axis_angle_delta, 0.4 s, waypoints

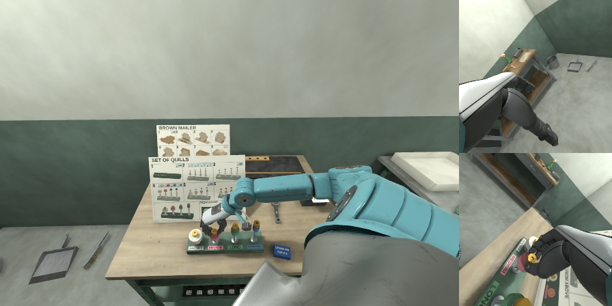R 362 -267 937, 0 -1 -100, 72 70 -1, 18, tips 16 31 124, 24 65 126, 6 62 124. L 330 461 1231, 1 0 -100, -87 -50 -1, 96, tips 15 12 123, 21 -106 124, 4 -106 125. Base. Head -46 36. Camera 87 -63 1541, 56 -58 -59, -72 -70 0

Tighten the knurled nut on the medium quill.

right position: 0.3 -0.3 0.1; rotation: 0.01 0.00 1.00 41.6; gripper: 1.8; thumb: 0.0 0.0 0.0; index: 0.0 0.0 0.0; middle: 0.0 0.0 0.0
left position: 0.0 0.0 0.0
base: 0.0 0.0 0.0
head: 0.1 0.0
